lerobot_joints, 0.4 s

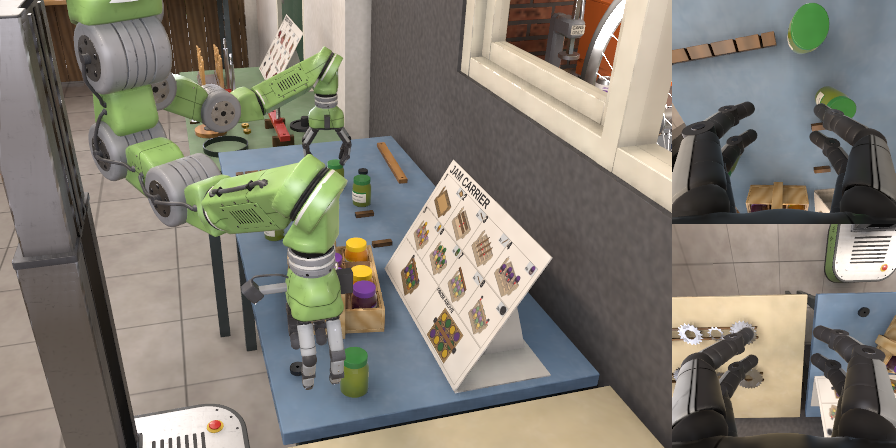R joints 60 -12 82 45 116 153 -35, 296 -569 240, 0 0 -100, 0 100 0, 66, tips 18 -41 147, 18 41 147, -18 41 147, -18 -41 147. L joints 18 5 44 58 129 137 -80, 525 338 138, 0 -1 -100, 98 -18 0, 66, tips 18 41 147, 18 -41 147, -18 -41 147, -18 40 146. Torso joints 800. Base. Camera 157 -1266 841, 21 85 -48, 97 -24 -1
{"right_j1.pos": 60.2, "right_j2.pos": -11.8, "right_j3.pos": 81.6, "right_j4.pos": 45.1, "right_j5.pos": 115.8, "right_j6.pos": 153.1, "right_j7.pos": -34.5, "right_grip.pos": 52, "right_thumb_x.pos": 18.4, "right_thumb_y.pos": -41.2, "right_thumb_z.pos": 146.6, "right_index_x.pos": 18.4, "right_index_y.pos": 40.9, "right_index_z.pos": 146.9, "right_middle_x.pos": -18.4, "right_middle_y.pos": 40.9, "right_middle_z.pos": 146.9, "right_ring_x.pos": -18.4, "right_ring_y.pos": -40.8, "right_ring_z.pos": 146.9, "left_j1.pos": 17.9, "left_j2.pos": 4.6, "left_j3.pos": 44.2, "left_j4.pos": 58.2, "left_j5.pos": 128.7, "left_j6.pos": 136.8, "left_j7.pos": -79.7, "left_grip.pos": 52, "left_thumb_x.pos": 18.4, "left_thumb_y.pos": 40.7, "left_thumb_z.pos": 146.6, "left_index_x.pos": 18.4, "left_index_y.pos": -41.0, "left_index_z.pos": 146.6, "left_middle_x.pos": -18.4, "left_middle_y.pos": -40.8, "left_middle_z.pos": 146.7, "left_ring_x.pos": -18.4, "left_ring_y.pos": 40.4, "left_ring_z.pos": 146.5, "t1.pos": 799.8, "forward.pos": 0.0, "left.pos": 0.0, "turn_left.pos": 0.0}

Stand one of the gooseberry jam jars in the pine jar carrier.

{"right_j1.pos": 60.2, "right_j2.pos": -11.8, "right_j3.pos": 81.6, "right_j4.pos": 45.1, "right_j5.pos": 115.8, "right_j6.pos": 153.1, "right_j7.pos": -34.5, "right_grip.pos": 52, "right_thumb_x.pos": 18.4, "right_thumb_y.pos": -40.8, "right_thumb_z.pos": 147.1, "right_index_x.pos": 18.4, "right_index_y.pos": 41.1, "right_index_z.pos": 147.0, "right_middle_x.pos": -18.4, "right_middle_y.pos": 41.1, "right_middle_z.pos": 147.0, "right_ring_x.pos": -18.4, "right_ring_y.pos": -41.0, "right_ring_z.pos": 147.0, "left_j1.pos": 23.2, "left_j2.pos": 18.9, "left_j3.pos": 32.3, "left_j4.pos": 51.6, "left_j5.pos": 134.1, "left_j6.pos": 128.6, "left_j7.pos": -62.9, "left_grip.pos": 52, "left_thumb_x.pos": 18.4, "left_thumb_y.pos": 40.9, "left_thumb_z.pos": 146.6, "left_index_x.pos": 18.4, "left_index_y.pos": -40.9, "left_index_z.pos": 146.6, "left_middle_x.pos": -18.4, "left_middle_y.pos": -41.2, "left_middle_z.pos": 146.7, "left_ring_x.pos": -18.4, "left_ring_y.pos": 40.7, "left_ring_z.pos": 146.5, "t1.pos": 799.8, "forward.pos": 0.0, "left.pos": 0.0, "turn_left.pos": 0.0}
